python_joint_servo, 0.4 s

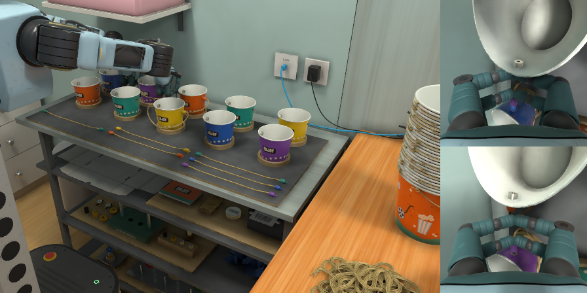R joints 71 21 -88 69 -134 62 56, 658 -111 76, 53 -4 -85, -85 -6 -53, 0, tips 19 -4 110, 19 7 111, -19 7 110, -19 -7 110. L joints 80 14 -102 66 -128 57 -108, 657 66 83, 56 3 -83, -83 -4 -56, 0, tips 19 4 110, 19 -7 111, -19 -7 110, -19 7 110. Torso joints 647. Base. Camera -575 -1047 707, 75 44 -50, 51 -86 1
right.servo_j([1.239, 0.367, -1.541, 1.202, -2.344, 1.076, 0.985])
right.gripper.move(0.000)
right.move_thumb(0.019, -0.004, 0.110)
right.move_index(0.019, 0.007, 0.111)
right.move_middle(-0.019, 0.007, 0.110)
right.move_ring(-0.019, -0.007, 0.110)
left.servo_j([1.390, 0.243, -1.786, 1.155, -2.227, 1.002, -1.887])
left.gripper.move(0.000)
left.move_thumb(0.019, 0.004, 0.110)
left.move_index(0.019, -0.007, 0.111)
left.move_middle(-0.019, -0.007, 0.110)
left.move_ring(-0.019, 0.007, 0.110)
torso.move(0.647)
base.move(0.000, 0.000, 0.000)

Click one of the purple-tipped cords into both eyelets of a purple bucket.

right.servo_j([1.239, 0.359, -1.541, 1.198, -2.345, 1.078, 0.988])
right.move_thumb(0.019, 0.001, 0.107)
right.move_index(0.019, 0.000, 0.106)
right.move_middle(-0.019, 0.002, 0.106)
right.move_ring(-0.019, -0.002, 0.106)
left.servo_j([1.391, 0.238, -1.787, 1.154, -2.229, 1.006, -1.882])
left.move_thumb(0.019, -0.001, 0.107)
left.move_index(0.019, 0.000, 0.106)
left.move_middle(-0.019, -0.001, 0.106)
left.move_ring(-0.019, 0.001, 0.106)
